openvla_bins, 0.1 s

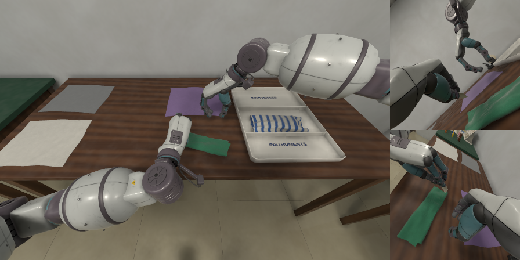R 85 -69 618, 12 69 71, -93 -17 33, 30, tips 21 33 153, 29 83 155, 6 83 154. L -54 -18 573, -10 -19 98, -21 96 17, 0, tips 20 -50 154, 29 -65 156, 7 -56 151. Base. Head 0 49. Camera 1322, 0 -66 -75

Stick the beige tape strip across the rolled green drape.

128 128 128 128 128 127 64 128 128 128 128 128 128 128 128 128 127 128 128 128 128 127 0 128 128 128 128 128 128 128 128 128 128 128 128 128 128
